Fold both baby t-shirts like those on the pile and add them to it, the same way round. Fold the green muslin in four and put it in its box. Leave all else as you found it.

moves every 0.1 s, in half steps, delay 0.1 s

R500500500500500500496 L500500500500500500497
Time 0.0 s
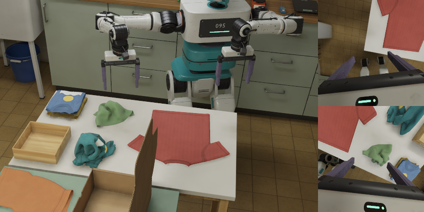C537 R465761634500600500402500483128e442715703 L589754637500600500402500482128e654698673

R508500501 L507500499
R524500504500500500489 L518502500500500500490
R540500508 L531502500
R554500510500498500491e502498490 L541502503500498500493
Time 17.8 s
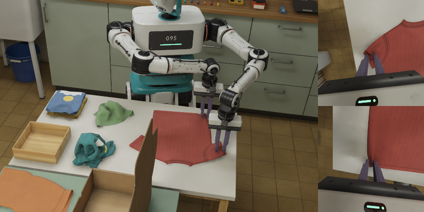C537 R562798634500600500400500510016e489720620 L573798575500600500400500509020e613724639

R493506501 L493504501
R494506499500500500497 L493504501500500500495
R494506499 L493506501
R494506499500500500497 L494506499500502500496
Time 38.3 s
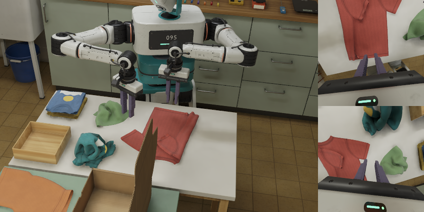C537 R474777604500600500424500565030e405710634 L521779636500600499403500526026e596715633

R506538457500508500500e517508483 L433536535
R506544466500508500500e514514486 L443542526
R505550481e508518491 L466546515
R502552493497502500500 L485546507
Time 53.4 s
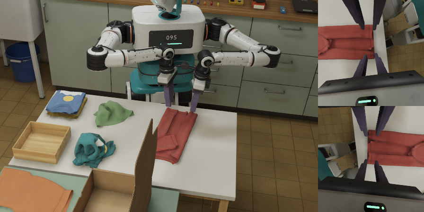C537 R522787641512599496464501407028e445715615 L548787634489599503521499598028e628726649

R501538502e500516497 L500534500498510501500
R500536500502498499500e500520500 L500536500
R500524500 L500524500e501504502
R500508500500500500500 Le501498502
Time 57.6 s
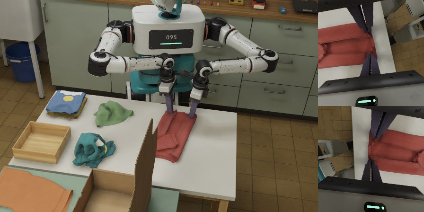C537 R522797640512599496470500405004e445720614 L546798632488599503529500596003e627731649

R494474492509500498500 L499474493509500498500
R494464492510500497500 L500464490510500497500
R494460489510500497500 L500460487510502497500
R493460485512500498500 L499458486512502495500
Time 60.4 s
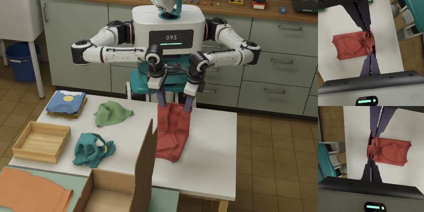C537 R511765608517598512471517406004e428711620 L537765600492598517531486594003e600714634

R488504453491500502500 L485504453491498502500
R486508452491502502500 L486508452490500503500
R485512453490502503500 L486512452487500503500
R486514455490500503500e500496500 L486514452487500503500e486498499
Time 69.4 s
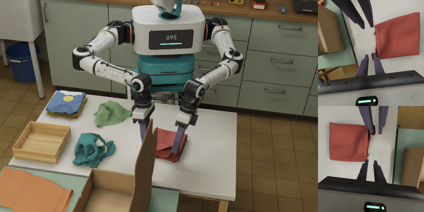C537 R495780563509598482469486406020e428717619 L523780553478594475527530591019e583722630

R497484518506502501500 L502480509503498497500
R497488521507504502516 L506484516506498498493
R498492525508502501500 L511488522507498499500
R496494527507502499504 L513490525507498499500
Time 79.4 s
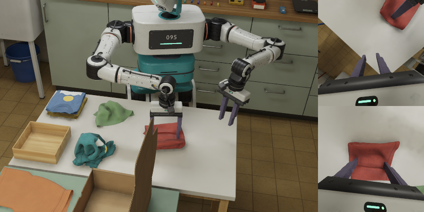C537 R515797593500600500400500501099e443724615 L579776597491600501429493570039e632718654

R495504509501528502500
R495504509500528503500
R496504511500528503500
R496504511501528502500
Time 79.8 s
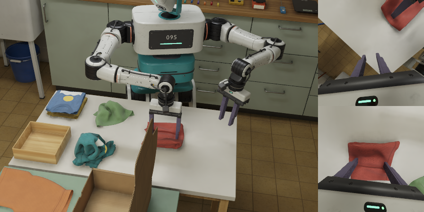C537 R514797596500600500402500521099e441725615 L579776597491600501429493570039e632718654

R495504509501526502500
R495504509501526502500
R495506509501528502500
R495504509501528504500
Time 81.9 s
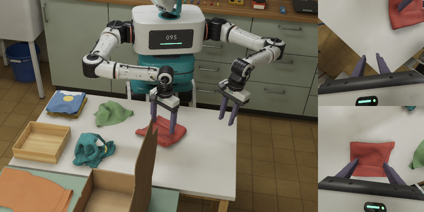C537 R512789602499600500425499566095e439722615 L579776597491600501429493570039e632718654

R495478494500464500500
R496482493500464500496
R494484492500464500500
R492484491500464500496
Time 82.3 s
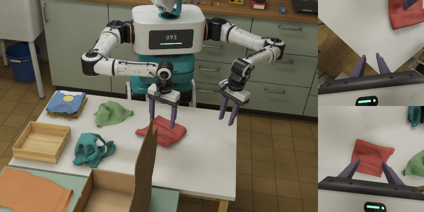C537 R511784601499600500411499545087e438720616 L579776597491600501429493570039e632718654

R494486489500464500500
R494488489500462500496e498486501
R493490488500462500500
R494490487500464500497
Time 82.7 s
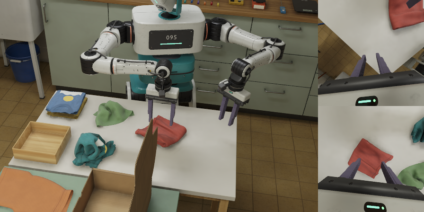C537 R510781599499600500402499518079e437718616 L579776597491600501429493570039e632719654

R494492487500464500500
R494494489500464500496
R494496489500464500500
R495496488500464500497
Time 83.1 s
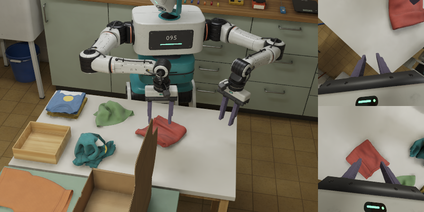C537 R508779596499600500400499490072e436718616 L579776597491600501429493570039e632719654

R495496488498462501500
R494496489498462501497
R495498491500464500500
R495498491500464500500
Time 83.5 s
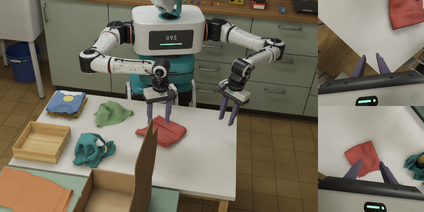C537 R507778593499600499407499462066e436718616 L579776597491600501429493570039e632719654

R495498488500464500500
R495498488500464500496e500494500
R495498491500464500500
R495498491500464500497
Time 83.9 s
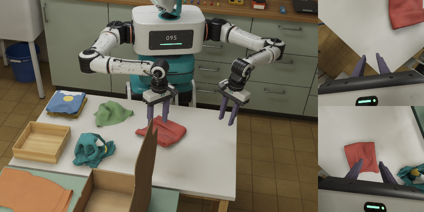C537 R506778591499600500421499439062e436718616 L579776597491600501429493570039e632719654

R497498490500462500500
R495498488500462500500
R497498490500464500500
R495500491500464500496
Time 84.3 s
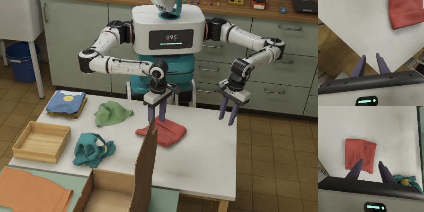C537 R505777589500600500442499419059e436718616 L579776597491600501429493570039e632718654

R495500491500464500500
R495500488500464500500
R497500490500464500500
R498500491499464498496e500492500
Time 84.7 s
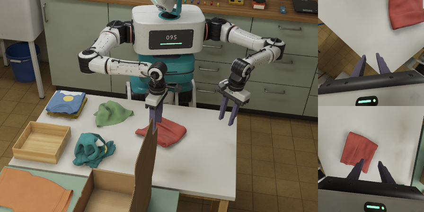C537 R504777587500600500466500406055e435718616 L579776597491600501429493570039e632718654

R497498490497464500500e500492500
R495498491498468501500
R498500494500476500500
R499500496500482500500
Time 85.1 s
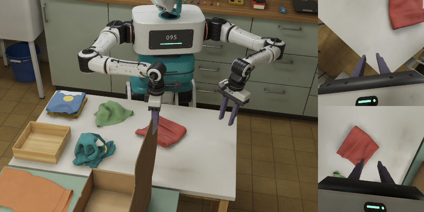C537 R503777585500600499492499400051e435718617 L579776597491600501429493570039e632718654

R499500496500490500500
hold
hold
hold
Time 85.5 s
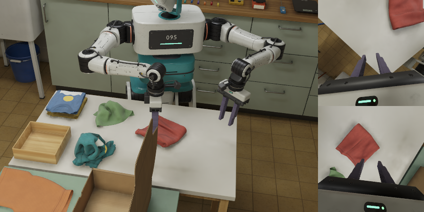C537 R503777584500600499501499400051e435718617 L579776597491600501429493570039e632718654

R506500501502496499500 L483500501501500502500
R512500498503490500497 L463500502501498502500
R516502497504482499500 L444500504500498503500
R520502496507478499500 L433502506501498504500
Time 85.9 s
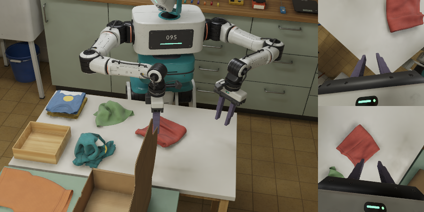C537 R505777584500600501506501400051e437718616 L574776597490600501429492570039e631719652

R523502497507476499500 L424502505501498504500
R523502497507474499500 L424502505501496504500
R522502495506472498500 L427504506499496506500e470498476
R520504496506472498497 L433504506499498506500
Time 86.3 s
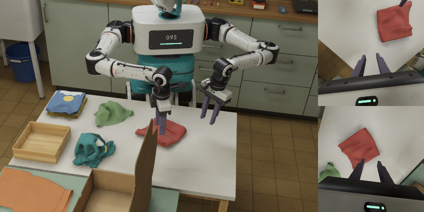C537 R509777583500600507525506403048e443719615 L557777599487599501427490568039e624719646

R519506498507472499500 L437504505499498506500
R517506496507474499500 L441508504502496506500
R517506496507474499500 L449508503502496506500
R514508499507472499500 L456508503499498506500
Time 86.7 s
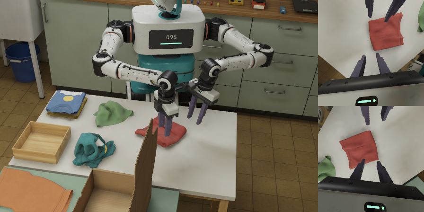C537 R513778582499599512545511411045e450720614 L544778600484599502426487566039e617720641

R512510498507472499500 L461510503499498506500
R510510497509474498497 L467512504501496504500
R509512498509474498500 L473512502501496504500
R507514499506472498500 L478514502499498506503
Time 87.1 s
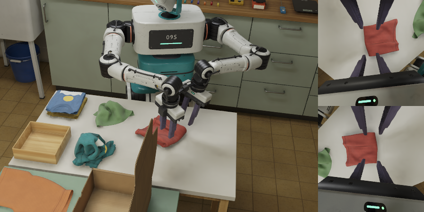C537 R516781582497598519562516424045e457721613 L536780601480598502425484564039e613722639

R504514499506472498500 L486516501501498507500
R502516499507474499500 L491520502
R502532499 L496532498500498503500
R500548500500496500500e503516500 L498546501e505516503
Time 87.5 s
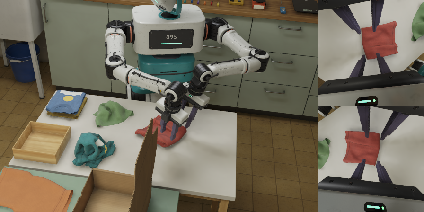C537 R517784581494597523576519438042e462723613 L533784601477597502425481563042e613725639

R500550500 L500548500
R500540500 L500540500
R500524500500500500500 L500524500
L500508500
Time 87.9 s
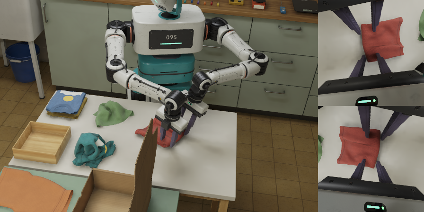C537 R517794582494597523577519439042e463727614 L533794601476597502425481563042e613729639

hold
hold
R500500500 L500502500
R498506501 L498508501
R500510503 L497512500
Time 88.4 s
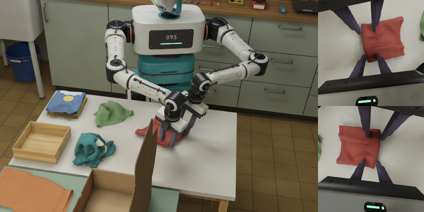C537 R517794582494597523577519439042e463727614 L533794601476597501425481563042e613729639

R500512503 L497510500
L498506501500500500497
R498504501 L500504500
hold
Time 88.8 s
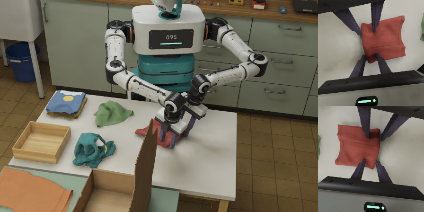C537 R517796582494597523577519439042e462728614 L532796601476597501425481563042e613730639

R500504500 L500502500
L498504501
hold
R500502500500500500493 L499502498500500500495
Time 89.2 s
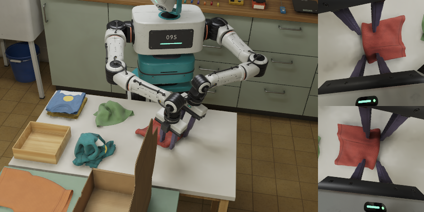C537 R517797582494597523577519439042e462729614 L532797601476597501425481563039e613731639

L499502498
L500504500
L500504500
R501504502500500500491 L500504500500500500493
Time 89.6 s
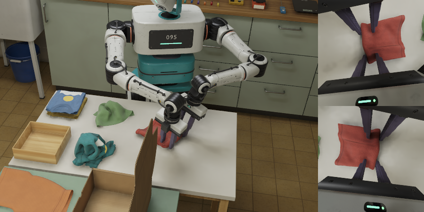C537 R517797582494597523577519439036e462729614 L532797601476597501425480563035e612731639

R500504503 L498506501
R497502503500500500496 L498506501500500500494
L497506503
R497504503500500500492 L498506501500500497493
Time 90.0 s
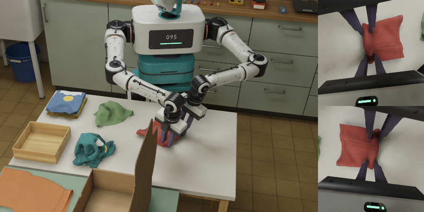C537 R516797583494597523577519439023e462729614 L532797602475597501425480563023e612731639

R497502503 L497506503
R496502501500500500494 L498506501500500500493
R496504501 L500506503500500500500
R496504501502500499495 L498506504502500499494
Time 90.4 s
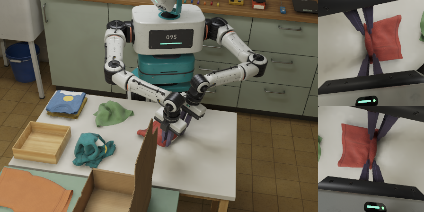C537 R516796583493597523577520439011e461729614 L531797602476597501425480563012e612731639

R496504501 L498506504502500499494
R497506503 L498508501500498500495
R497506503 L498506501500500500495
R494506502 L497506503
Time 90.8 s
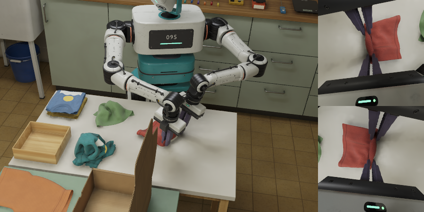C537 R515797584494597523577519439008e460729614 L530796602475597501425480563009e612731639

hold
R494504502500500500500 L498506504
hold
hold
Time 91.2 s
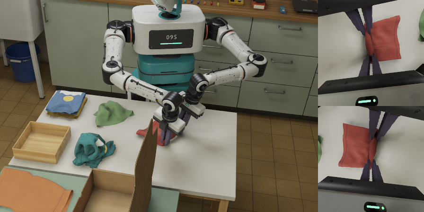C537 R515796584494597523577519439008e459729614 L530796603476597501425480563009e612731639

L501506502502500499500
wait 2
R497496500 L497498503
R493486501498500501500 L495490504
R491474502497500500500 L494478508500500497500
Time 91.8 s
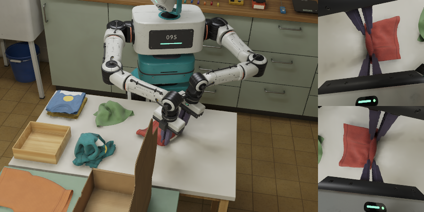C537 R514796584494597523577519439008e458729614 L530795603476597501425481563008e612730639

R493464504 L494468508
R493458504499500498500 L492460506497500497500
R494456502499500498500 L494456505
R494454502497500497500 L495456504499500496500
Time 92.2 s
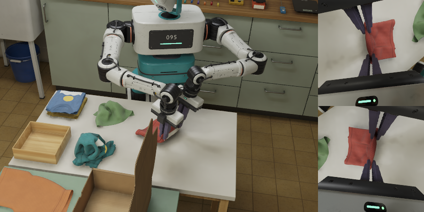C537 R513788585495598521577517439008e455726613 L528788604478598500424483563008e610727638

R494454502496500495500 L497454503498500494500
R497454503496500495500 L497454503496500495500
R497454503496500495500 L497454503496500495500
R498452501495500494500 L498454504496500493500
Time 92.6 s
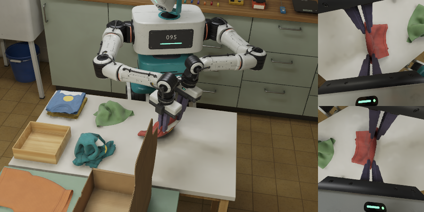C537 R512778586498598519578513438008e451722614 L528778605481598498423487563008e609721637

R497454500496502495500e483474504 L497454503496500493500
R497456500496502495500 L498456501496500495500e492466499
R500456500496500495500 L500456500496500495500
R500456497496502495500 L500458497495500494500
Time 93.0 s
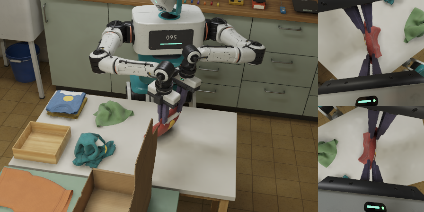C537 R511767586502599515578508437008e447716614 L527768605486599494423492563008e606714636

R501458494496502495500 L502458493495502494500
R501460489495502494500 L504458489496502495500
R503460485495502494500e494472505 L504458486496502495500
R503460482496504495500e496460508 L503460482495502494500
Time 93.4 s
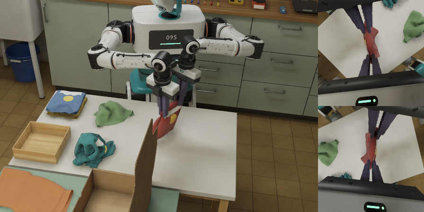C537 R512758584507599512577502436008e446712615 L528758604489599491423497564008e604708636

R503458479496504495500e501468507 L505460478495502494500
R504460476495502494500e505478503 L504460473495502494500
R506462472495502494500e513478503 L506460472495500494500
R506462469495502494500 L507462468495500494500
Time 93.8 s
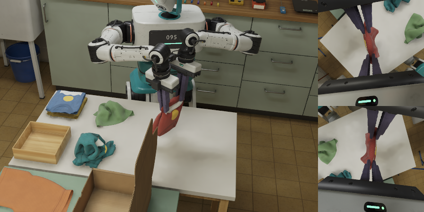C537 R512749579511599508575497434008e447706616 L528749598493599488424503565008e600703636

R505462468495502494500 L509462467495502494500
R505464468495502497500 L508466465495502494500
R505468468495504497500 L507470468495502494500
R505476475496502495500 L507476474
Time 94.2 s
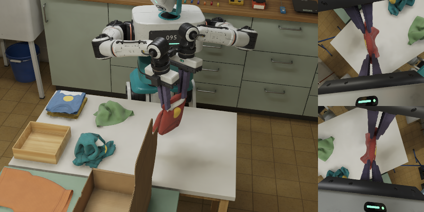C537 R513741572514599505574492433008e451701616 L530742591497599485425508566008e595698636

R503482482497502497500 L505482481497500497500
R502490490 L502490490
R502496496497500500500
hold
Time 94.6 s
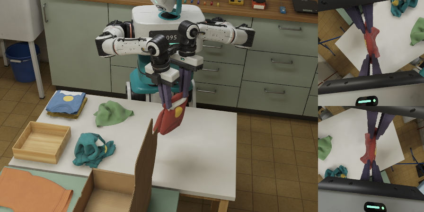C537 R514738569516599503573490433008e454699617 L531738588499599484425510566008e592696636

hold
hold
hold
hold
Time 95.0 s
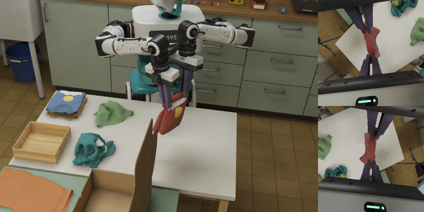C537 R514738569516599503573490433008e454699617 L531738588499599483425510566008e592696636

hold
hold
hold
hold
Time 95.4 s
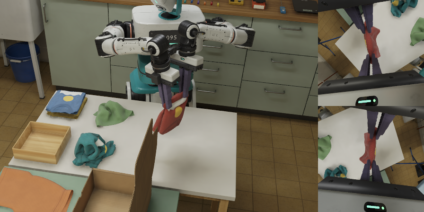C537 R514738569516599503573490433008e454699617 L531738588499599483425510566008e592696636

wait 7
B500500499
B500500494
B500500486
B500500476
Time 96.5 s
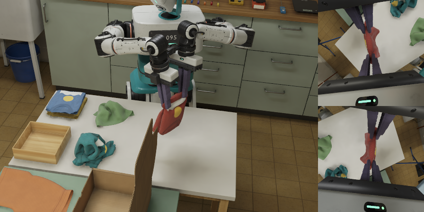C537 R512738569516599502573490432008e453699617 L529738588499599483426510567008e592696636

R497500500 L499500498 B500500467
B500500458
R497500500 L497500500 B500500449
R497500500502502499500 B500500442
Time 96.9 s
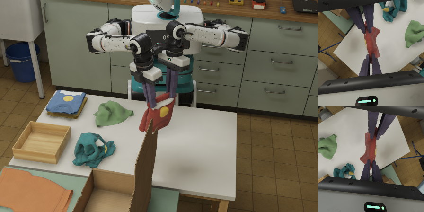C537 R496738570517599501565490424008e444699624 L515738587497599484434510574008e584696629

B500500436
R498500501500500500500 L500500500498502501500 B500500431
B500500426
L498500501 B500500423
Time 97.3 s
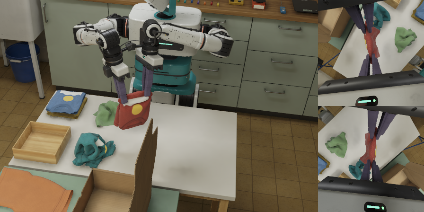C537 R468738577517599498548490413008e428699639 L490738589493599484450510586008e567696617

B500500421
B500500420
B500500420
B500500422
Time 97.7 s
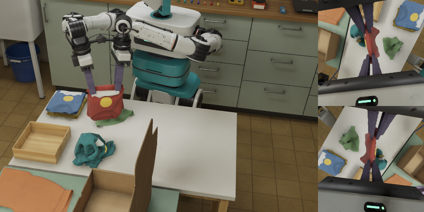C537 R437738592516599493525490404008e413699662 L461738599490599486473510596008e542696607

B500500424
B500500428
B500500433
B500500439
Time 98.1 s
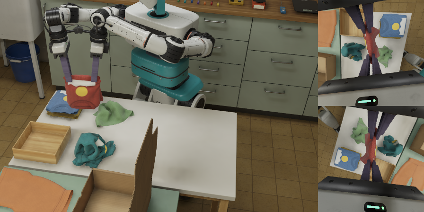C537 R412738613514599490503489401008e404699687 L437738614487599489495511599008e517696604

L502498499 B500500446
B500500453
R500500497 L502500499 B500500461
B500500470
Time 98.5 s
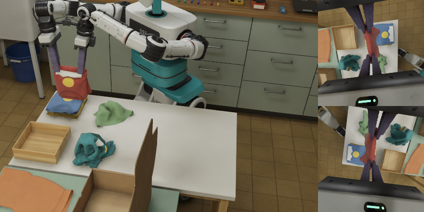C537 R398738631512599488487489401008e402699706 L422738628485598491511511599008e499696605

R502500499 L502500499 B500500480
B500500490
R502500499 L503500497
hold
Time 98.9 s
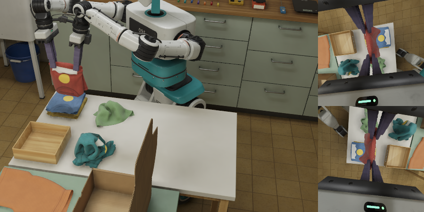C537 R394738637511599487482490402008e402699713 L418738633485598492516511598008e492696606

hold
hold
hold
hold
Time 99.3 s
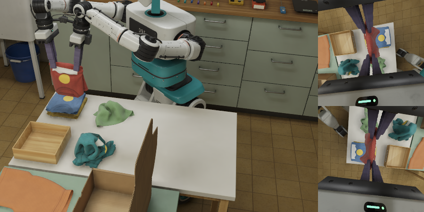C537 R394738637511599488482490402008e402699713 L419738632485598492516510598008e493696606

hold
hold
hold
hold
